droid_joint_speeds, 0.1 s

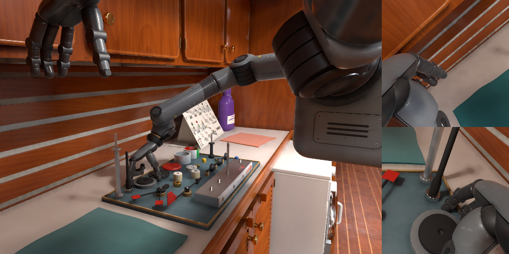R joints 82 37 -103 63 146 -35 -39, 637 -58 24, -24 17 -95, 60 80 -1, 55, tips 17 -4 123, 28 91 125, 6 44 75, -13 40 67. L joints 61 138 -39 141 114 -54 35, 428 334 397, 1 0 -100, -100 0 -1, 96, tips 17 13 122, 29 -106 123, 6 -107 125, -18 -107 121. Torso joints 763. Base. Camera 47 630 390, 49 -85 -20, -87 -50 -1

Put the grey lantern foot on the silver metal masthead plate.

[0.00, 0.00, 0.00, 0.00, 0.00, 0.00, 0.00, 0.60, 0.003, 0.041, 0.005, -0.004, -0.030, -0.001, 0.000, 0.000, -0.010, 0.000, 0.000, 0.000, 0.00, 0.00, 0.00, 0.00, 0.00, 0.00, 0.00, 0.00, 0.000, 0.000, 0.000, 0.000, 0.000, 0.000, 0.000, 0.000, 0.000, 0.000, 0.000, 0.000, 0.000, 0.000, 0.000, 0.00]
